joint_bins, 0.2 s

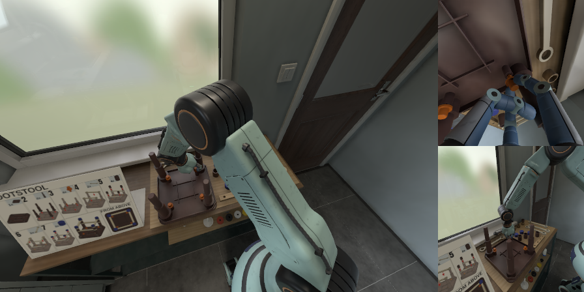R joints -30 39 102 -40 39 114, 483 184 87, 21 -30 -93, 58 -72 37, 23, tips 0 29 102, 14 6 149, -14 6 150. Torso joints 313. Base. Camera 44 187 743, 63 -19 -75, -29 -96 0

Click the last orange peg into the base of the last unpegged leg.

128 132 127 125 125 132 15 128 128 128 128 128 128 128 128 128 128 128 128 128
